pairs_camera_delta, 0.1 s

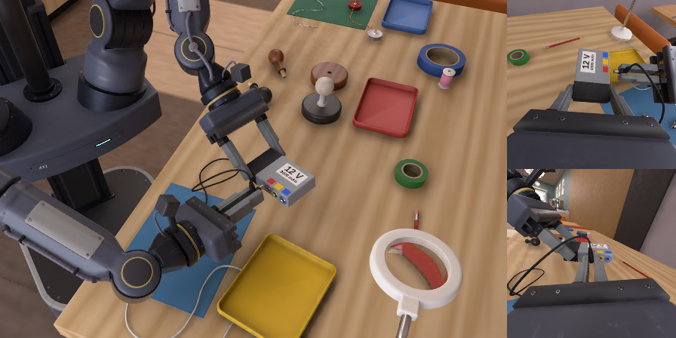R -2 44 773, 75 -50 44, 64 35 -69, 9. L 16 -12 831, 53 85 5, -75 49 -44, 66. Camera 710, 0 -67 -74

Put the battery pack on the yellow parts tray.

R: position x=+2 y=+7 z=+6 rotation rx=+5.2 ry=-3.0 rz=+1.5 grip=-9 | L: position x=+0 y=+0 z=-1 rotation rx=-0.2 ry=+0.1 rz=-0.1 grip=-22
